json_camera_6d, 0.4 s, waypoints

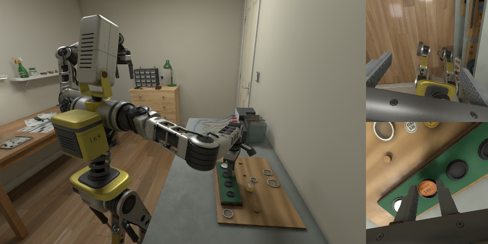R 223 224 804, 4 92 39, -51 35 -78, 30. L -359 -278 1060, 4 92 39, 88 15 -44, 110. Base. Camera 591, -4 -92 -39
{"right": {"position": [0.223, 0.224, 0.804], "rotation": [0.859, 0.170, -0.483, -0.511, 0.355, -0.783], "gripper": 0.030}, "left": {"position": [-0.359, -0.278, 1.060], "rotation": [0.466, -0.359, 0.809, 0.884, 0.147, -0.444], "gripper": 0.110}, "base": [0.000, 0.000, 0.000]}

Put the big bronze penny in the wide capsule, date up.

{"right": {"position": [0.211, 0.238, 0.818], "rotation": [0.859, 0.170, -0.483, -0.511, 0.354, -0.783], "gripper": 0.020}, "left": {"position": [-0.359, -0.279, 1.061], "rotation": [0.466, -0.359, 0.809, 0.884, 0.147, -0.444], "gripper": 0.110}, "base": [0.000, 0.000, 0.000]}
